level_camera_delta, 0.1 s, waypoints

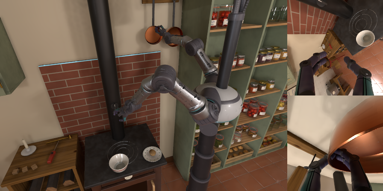R 98 135 1314, -47 -38 80, -67 74 -4, 0, tips 0 -4 95, 8 3 96, -8 6 96. L -162 519 720, -56 70 44, 56 71 -43, 32, tips 0 22 96, 8 -21 97, -8 -21 97. Camera 1838, -2 48 88, 100 4 0

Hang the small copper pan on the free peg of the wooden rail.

R499501505499500501500t500523482i500489495m500476483 L500500500500500500499t500499500i500500500m500500500
